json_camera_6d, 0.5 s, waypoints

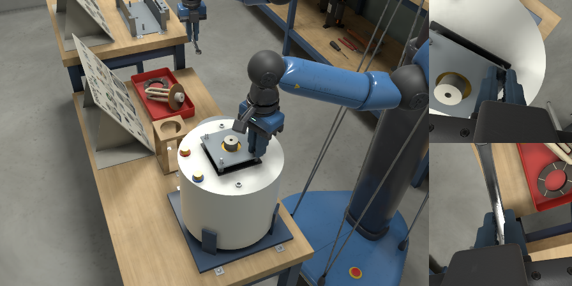R -79 -387 1502, -1 72 69, -97 17 -18, 13. L 101 14 980, -1 72 69, 68 51 -52, 12. Base. Camera 1691, 1 -72 -69
{"right": {"position": [-0.079, -0.387, 1.502], "rotation": [0.247, 0.674, -0.696, -0.969, 0.168, -0.181], "gripper": 0.013}, "left": {"position": [0.101, 0.014, 0.980], "rotation": [0.729, -0.469, 0.498, 0.684, 0.509, -0.523], "gripper": 0.012}, "base": [0.000, 0.000, 0.000]}

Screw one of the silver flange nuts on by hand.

{"right": {"position": [-0.079, -0.387, 1.502], "rotation": [0.247, 0.674, -0.696, -0.969, 0.168, -0.181], "gripper": 0.000}, "left": {"position": [0.102, 0.013, 0.979], "rotation": [0.971, -0.161, 0.179, 0.241, 0.673, -0.700], "gripper": 0.027}, "base": [0.000, 0.000, 0.000]}
